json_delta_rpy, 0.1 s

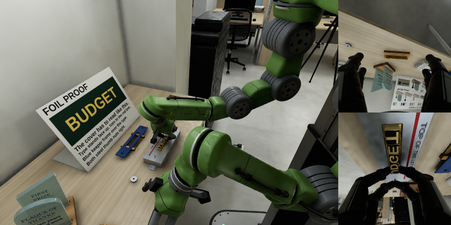R 467 -209 875, -16 -48 -86, 94 -34 1, 9, tips 18 -12 145, 18 13 146, -18 5 145, -18 -5 145. L 481 227 986, 47 3 -88, -7 100 0, 126, tips 18 74 147, 18 -74 147, -18 -74 147, -18 74 147. Base. Camera 415 487 1478, 5 -82 -57, -100 -6 -1

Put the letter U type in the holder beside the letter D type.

{"right": {"grip": 0.00, "thumb": {"thumb_x": 1.0, "thumb_y": -14.0, "thumb_z": 6.0}, "index": {"index_x": 0.0, "index_y": 20.0, "index_z": 10.0}, "middle": {"middle_x": 0.0, "middle_y": 18.0, "middle_z": 11.0}, "ring": {"ring_x": 0.0, "ring_y": -18.0, "ring_z": 11.0}}}
